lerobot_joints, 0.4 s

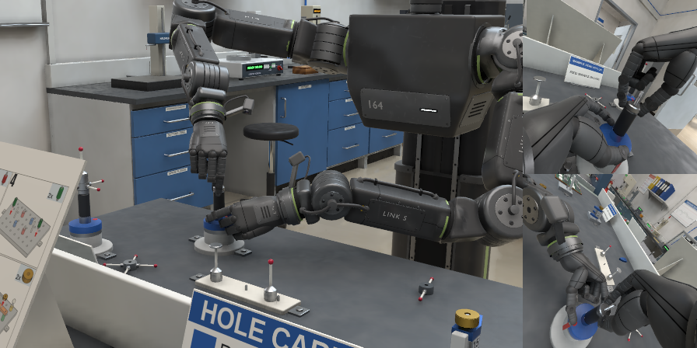R joints 111 54 -124 114 83 -33 18, 503 -160 111, 0 0 -100, 71 70 0, 6, tips 10 25 105, 14 51 105, 6 38 60, -8 34 54, -18 34 48. L joints 30 11 -52 93 38 -31 65, 499 -152 55, -11 -91 -41, -99 13 -2, 23, tips 18 -16 105, 17 -64 105, 5 -38 53, -8 -36 48, -18 -35 43. Torso joints 692. Base. Camera 1348 604 416, -76 -60 -24, -62 78 1
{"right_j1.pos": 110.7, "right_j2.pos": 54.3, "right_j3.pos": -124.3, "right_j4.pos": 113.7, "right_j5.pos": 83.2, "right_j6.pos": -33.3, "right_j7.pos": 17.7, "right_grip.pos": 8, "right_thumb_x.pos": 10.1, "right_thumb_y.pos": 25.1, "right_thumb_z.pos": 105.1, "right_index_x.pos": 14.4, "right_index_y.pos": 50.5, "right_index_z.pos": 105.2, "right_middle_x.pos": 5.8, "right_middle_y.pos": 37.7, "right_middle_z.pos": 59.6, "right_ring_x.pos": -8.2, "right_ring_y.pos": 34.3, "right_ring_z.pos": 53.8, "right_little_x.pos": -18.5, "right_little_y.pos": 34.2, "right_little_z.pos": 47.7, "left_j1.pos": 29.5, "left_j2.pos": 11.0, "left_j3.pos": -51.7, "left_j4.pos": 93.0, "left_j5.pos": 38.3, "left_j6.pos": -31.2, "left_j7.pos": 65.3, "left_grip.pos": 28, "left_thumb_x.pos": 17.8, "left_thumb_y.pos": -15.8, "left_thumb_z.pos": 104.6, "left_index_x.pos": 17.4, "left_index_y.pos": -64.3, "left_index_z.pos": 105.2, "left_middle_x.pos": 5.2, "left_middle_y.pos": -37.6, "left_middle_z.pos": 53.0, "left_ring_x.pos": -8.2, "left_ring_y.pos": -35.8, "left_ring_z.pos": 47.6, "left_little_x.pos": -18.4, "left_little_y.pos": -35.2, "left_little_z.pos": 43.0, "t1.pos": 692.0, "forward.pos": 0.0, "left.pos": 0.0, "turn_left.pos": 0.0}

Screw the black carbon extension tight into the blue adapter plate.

{"right_j1.pos": 110.6, "right_j2.pos": 54.2, "right_j3.pos": -124.3, "right_j4.pos": 113.4, "right_j5.pos": 83.6, "right_j6.pos": -33.2, "right_j7.pos": 17.4, "right_grip.pos": 18, "right_thumb_x.pos": 12.5, "right_thumb_y.pos": 19.5, "right_thumb_z.pos": 105.3, "right_index_x.pos": 12.7, "right_index_y.pos": 56.6, "right_index_z.pos": 105.2, "right_middle_x.pos": 5.8, "right_middle_y.pos": 37.6, "right_middle_z.pos": 59.6, "right_ring_x.pos": -8.2, "right_ring_y.pos": 34.3, "right_ring_z.pos": 53.9, "right_little_x.pos": -18.3, "right_little_y.pos": 34.2, "right_little_z.pos": 47.8, "left_j1.pos": 29.7, "left_j2.pos": 10.6, "left_j3.pos": -52.3, "left_j4.pos": 91.6, "left_j5.pos": 38.6, "left_j6.pos": -31.7, "left_j7.pos": 65.1, "left_grip.pos": 9, "left_thumb_x.pos": 12.8, "left_thumb_y.pos": -22.8, "left_thumb_z.pos": 103.5, "left_index_x.pos": 13.4, "left_index_y.pos": -57.3, "left_index_z.pos": 104.2, "left_middle_x.pos": 5.2, "left_middle_y.pos": -37.7, "left_middle_z.pos": 53.7, "left_ring_x.pos": -8.2, "left_ring_y.pos": -35.8, "left_ring_z.pos": 47.5, "left_little_x.pos": -18.1, "left_little_y.pos": -35.2, "left_little_z.pos": 42.8, "t1.pos": 691.3, "forward.pos": -0.2, "left.pos": 0.1, "turn_left.pos": 0.0}
